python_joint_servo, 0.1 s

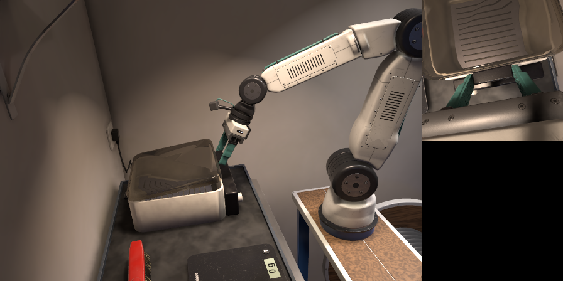R joints 14 -23 135 11 40 -21, 621 -100 1112, 49 0 -87, 0 -100 0, 70. Camera 721 843 1591, -7 -91 -41, -99 12 -9
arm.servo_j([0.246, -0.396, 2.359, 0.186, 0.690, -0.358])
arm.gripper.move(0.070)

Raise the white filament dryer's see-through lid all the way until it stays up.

arm.servo_j([0.238, -0.403, 2.267, 0.167, 0.776, -0.330])
arm.gripper.move(0.060)
